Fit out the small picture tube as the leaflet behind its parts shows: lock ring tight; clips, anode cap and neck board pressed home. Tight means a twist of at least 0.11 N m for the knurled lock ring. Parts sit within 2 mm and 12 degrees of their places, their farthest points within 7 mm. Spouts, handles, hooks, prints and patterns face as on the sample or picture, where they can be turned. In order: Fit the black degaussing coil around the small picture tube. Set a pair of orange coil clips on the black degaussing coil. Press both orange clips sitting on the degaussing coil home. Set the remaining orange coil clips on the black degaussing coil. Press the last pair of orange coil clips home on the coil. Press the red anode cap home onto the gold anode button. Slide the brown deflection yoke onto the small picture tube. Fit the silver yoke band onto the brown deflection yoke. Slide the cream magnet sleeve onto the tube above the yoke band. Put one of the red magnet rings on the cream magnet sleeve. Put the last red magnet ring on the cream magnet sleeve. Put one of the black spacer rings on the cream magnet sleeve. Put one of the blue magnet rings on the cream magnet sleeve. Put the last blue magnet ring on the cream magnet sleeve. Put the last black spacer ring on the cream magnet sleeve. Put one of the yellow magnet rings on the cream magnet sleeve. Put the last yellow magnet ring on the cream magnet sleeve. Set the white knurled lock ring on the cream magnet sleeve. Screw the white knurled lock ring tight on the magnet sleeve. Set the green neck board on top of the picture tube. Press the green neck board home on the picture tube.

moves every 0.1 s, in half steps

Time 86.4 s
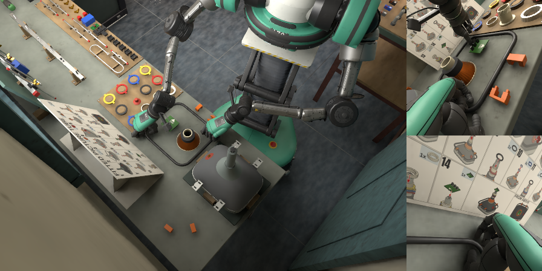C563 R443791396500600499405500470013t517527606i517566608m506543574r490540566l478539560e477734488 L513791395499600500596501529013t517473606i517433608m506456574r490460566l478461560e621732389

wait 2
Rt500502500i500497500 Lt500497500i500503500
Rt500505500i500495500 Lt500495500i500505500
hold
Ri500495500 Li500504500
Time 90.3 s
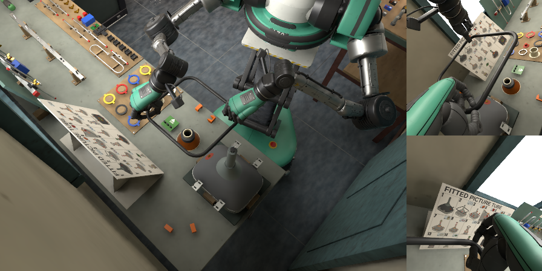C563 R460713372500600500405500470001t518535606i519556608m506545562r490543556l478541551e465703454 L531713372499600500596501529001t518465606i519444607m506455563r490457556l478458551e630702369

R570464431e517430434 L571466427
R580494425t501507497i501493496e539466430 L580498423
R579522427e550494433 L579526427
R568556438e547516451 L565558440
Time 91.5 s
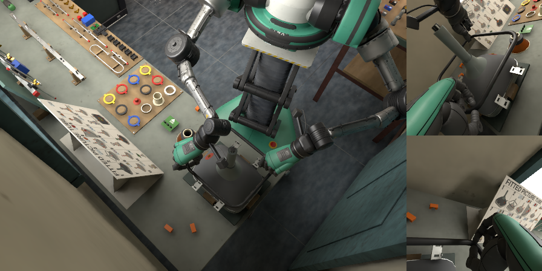C563 R488748344499600500405500470001t518535606i519556608m506545562r490543556l478541551e485708433 L560748344500600500596500529001t518465606i519444607m506455563r490457556l478458551e660710382

R502570499e513524506 L502568501
R502554501 L499554502
R502536501 L499538502
R500518500 L500518500
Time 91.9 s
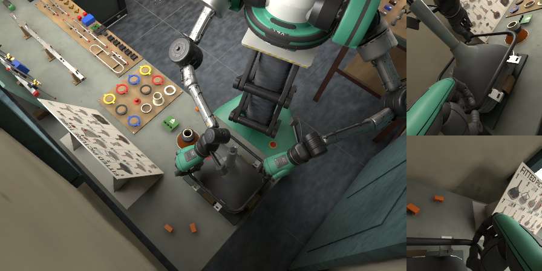C563 R489762344500600500405500470001t517535606i519556608m506545562r490543556l478541551e487712434 L560762344500600500596500529001t518465606i519444607m506455563r490457556l478458551e660713384

R500506500
hold
hold
hold
hold
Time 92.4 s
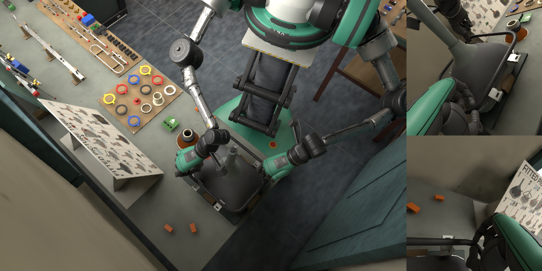C563 R489763344500600500405500470001t517535606i519556608m506545562r490543556l478541551e487712434 L560763344500600500596500529001t518465606i519444607m506455563r490457556l478458551e660713385

R498506501 L496508499500502500500
R496516501500502500500 L493518496
R498522501 L493522496
R500522500 L497520497
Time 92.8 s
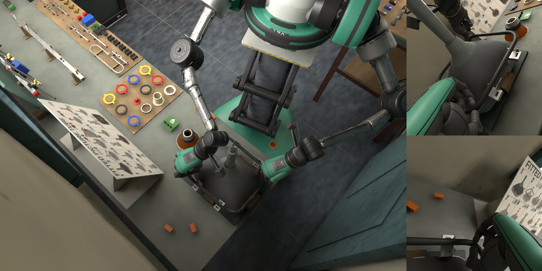C563 R488766344500600500404500470000t517535606i519556608m506545562r490543556l478541551e488713434 L559766343500600500596500529001t518465606i519444607m506455563r490457556l478458551e659715385

R502518501 L499518502
R502514501 L499516502
R502508501 L500510500
hold
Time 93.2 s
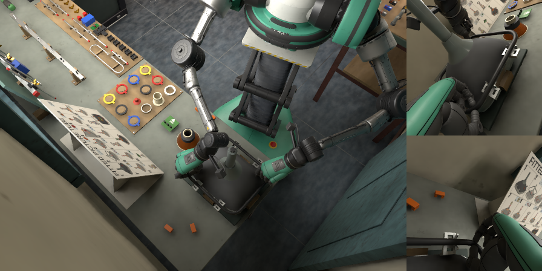C563 R488769344500600500404499470000t517535606i519556608m506545562r490543556l478541551e489714434 L559769343499600500596501529001t518466606i519444607m506455563r490457556l478458551e659716385

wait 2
R501502498t501504498i501494497 Lt501495498i500503499
Rt500501499i500498499 Lt500498500i500501500
Rt500499500i500501500 Lt500501500i500499500
Rt500499500 Lt500502500
Rt500498500i500502500 Lt500502500i500498500
R500500500t501497500i500502499 Lt500503500i500497500
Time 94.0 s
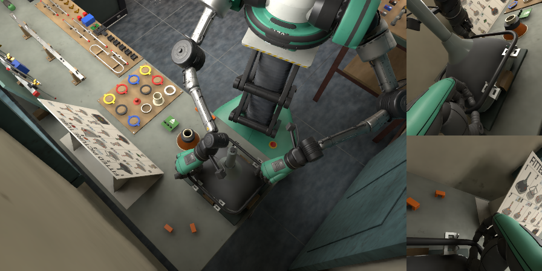C563 R489770344500600500405500470003t517534606i518557608m506545562r490543556l478541551e489714434 L559769343499600500596501528003t518467606i519444607m506455563r490457556l478458551e658716385

Rt500494502i499507500m500499502r500499501l500499501 L500504500t500506500i499492500m500500502r500501501l500501501
Rt500491501i499508500m500499505r500499502l501498503 Lt499506500i498489501m500501506r500503503
Rt500490501i499506500m500500506r500498506l501498505 Lt500503500i498487502r500502506l501502505
Rt500490501m500500506r500499504 Lt500499501i497487504m500500506l500501503
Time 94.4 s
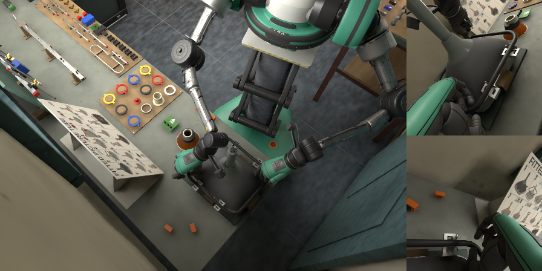C563 R488769344500600500404500471009t517531605i517565608m506544567r490542559l478539554e489714434 L560769344499600500596501528011t517474606i519440605m506456568r490460559l478460553e659716385

R504504501t500490502m500500506r500499506 L497502497i497487504m500500506l501501505
R504494499500500500500t500490502m500499505r500499505l500500502 L497490497i497487504m500500502r500500502l500501504
R504482501t500490502 L497474495501498498500i497486505m500500502r500500502l501501504
R496464507l500500502 L503456490502488501500m500500502r500500502l500500502
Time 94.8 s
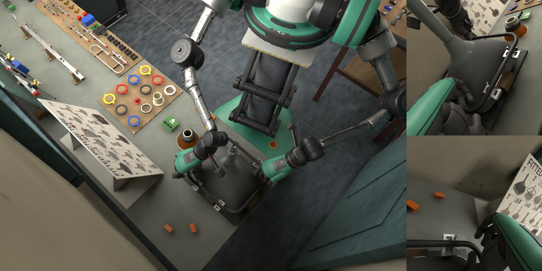C563 R488767344501600500404500470017t517523607i517566608m506544573r490540565l478539557e488714434 L559767343499600500596501529014t518472607i517429608m506456572r490460563l479461558e659715385

R483446516m500500501r500500501 L513440485501476502500r500500502
R473430528t500506499l501500502e457478519 L520432481499468502500i501506499r500500502
R470422537t500508499 L520434481499464504500i502509498
R479420544501496502500t500508499 L521434479501462504500i501508498
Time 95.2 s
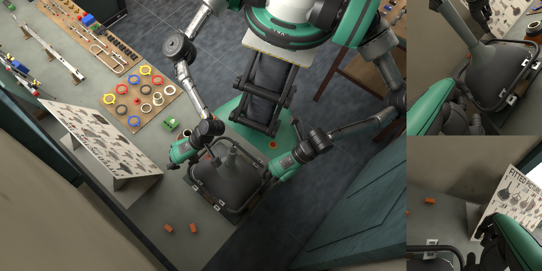C563 R485756348500600499404500471017t517522607i517566608m506543574r490540566l479539559e480710438 L562755340497600499589503545015t518472607i516429609m506456574r490460565l478461559e663711385

R495420546505490506500 L523434478501462504500
R528434548507484510500 L524434474501462504500
R558448546508478515500 L526434474501462504500e512474495
R580466540508474517500 L527432472501462504500
